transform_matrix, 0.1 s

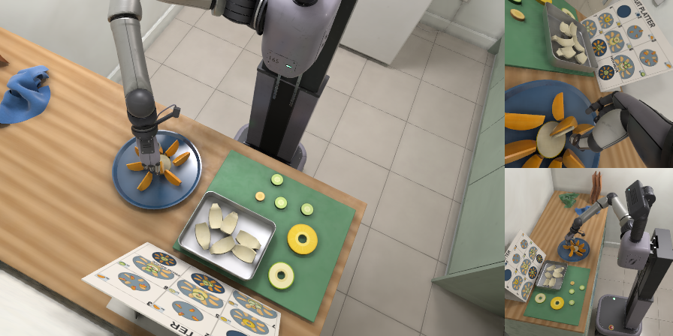R 493 -197 98, -10 -9 -99, 82 56 -13, 27, tips 12 12 104, 13 66 105, 5 37 62, -8 34 56. Base. Camera 800 160 1016, -42 -11 -90, -44 89 10
matrix: -0.564 0.820 -0.098 0.493 0.825 0.557 -0.091 -0.197 -0.020 -0.133 -0.991 0.098; gripper: 0.027; thumb: 0.012 0.012 0.104; index: 0.013 0.066 0.105; middle: 0.005 0.037 0.062; ring: -0.008 0.034 0.056
base: 0.000 0.000 0.000

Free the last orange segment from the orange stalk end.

matrix: -0.392 0.900 -0.189 0.497 0.917 0.366 -0.157 -0.199 -0.072 -0.235 -0.969 0.096; middle: 0.005 0.037 0.063
